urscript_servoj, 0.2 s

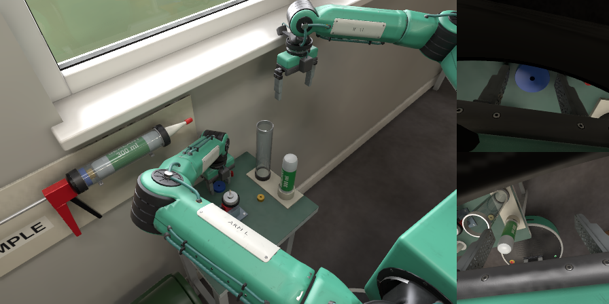R joints 107 27 -92 82 -76 98 -125, 648 -127 319, 0 0 -100, 0 -100 0, 110. L joints 95 22 -121 76 102 -62 57, 681 143 14, 1 0 -100, 12 -99 0, 62. Torso joints 488. Base. Camera 98 443 844, 60 -36 -71, -55 -83 -5
servoj([1.8705, 0.4782, -1.6079, 1.4317, -1.3231, 1.7062, -2.1766]) # right
rq_move(0) # right
servoj([1.6572, 0.3837, -2.1177, 1.3268, 1.7874, -1.0867, 0.9873]) # left
rq_move(110) # left
set_torso([0.488])
set_base([0.000, 0.000, 0.0000])

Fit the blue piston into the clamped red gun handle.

servoj([1.6572, 0.3833, -2.1173, 1.3268, 1.7882, -1.0877, 0.9873]) # left
rq_move(166) # left
set_base([0.000, 0.000, 0.0003])
